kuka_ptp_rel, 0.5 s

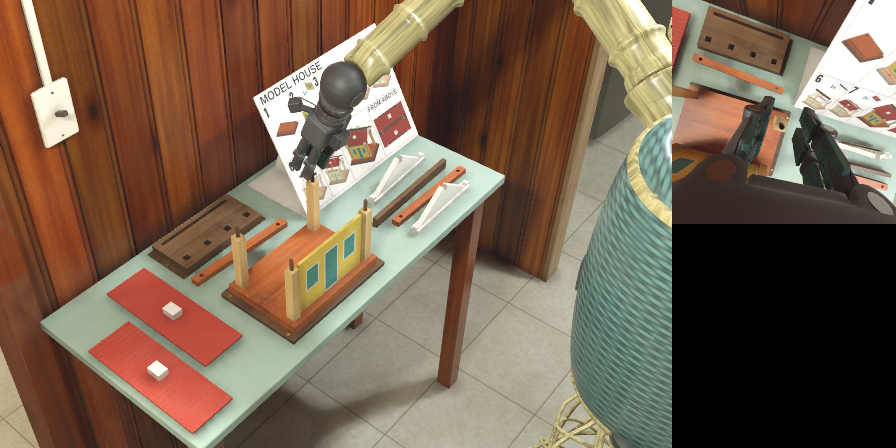R joints 126 38 42 111 86 55 85, 776 -213 213, 35 -9 -93, -26 -96 -1, 36. Torso joints 666. Camera 168 1061 1302, 30 -68 -67, -92 -40 0

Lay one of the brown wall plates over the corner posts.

PTP_REL {A1 -1.67, A2 0.88, A3 2.49, A4 -4.53, A5 4.99, A6 -2.78, A7 -21.89}
